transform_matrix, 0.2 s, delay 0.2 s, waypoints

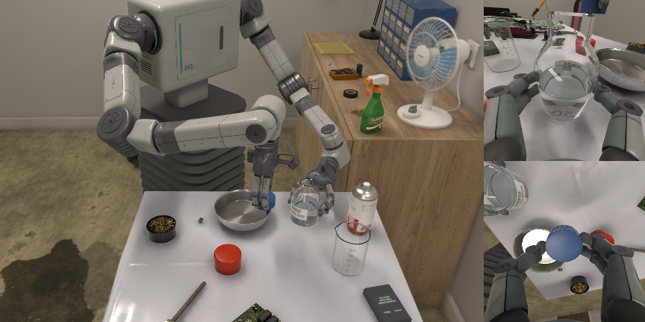R 586 -246 152, 0 0 -100, 46 -89 0, 47, tips 0 -34 145, 12 30 146, -12 30 147. L 606 -79 46, 22 -94 -25, -97 -23 0, 74, tips 0 47 146, 12 -43 147, -12 -44 147. Camera 1170 -931 817, -59 61 -53, 72 70 0
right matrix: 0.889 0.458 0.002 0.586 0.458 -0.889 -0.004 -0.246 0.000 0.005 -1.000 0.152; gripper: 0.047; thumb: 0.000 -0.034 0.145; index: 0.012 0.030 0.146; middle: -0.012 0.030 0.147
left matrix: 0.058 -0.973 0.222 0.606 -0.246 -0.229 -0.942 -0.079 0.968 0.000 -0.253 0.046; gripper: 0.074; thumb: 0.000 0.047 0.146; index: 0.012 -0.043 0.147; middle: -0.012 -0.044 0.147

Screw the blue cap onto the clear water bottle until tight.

right matrix: 0.729 0.685 -0.005 0.583 0.685 -0.729 0.001 -0.164 -0.003 -0.004 -1.000 0.164; gripper: 0.033; thumb: 0.000 -0.019 0.142; index: 0.012 0.018 0.144; middle: -0.012 0.017 0.144
left matrix: 0.050 -0.973 0.224 0.606 -0.251 -0.230 -0.940 -0.079 0.967 -0.009 -0.256 0.047; gripper: 0.060; thumb: 0.000 0.032 0.145; index: 0.012 -0.031 0.146; middle: -0.012 -0.031 0.146
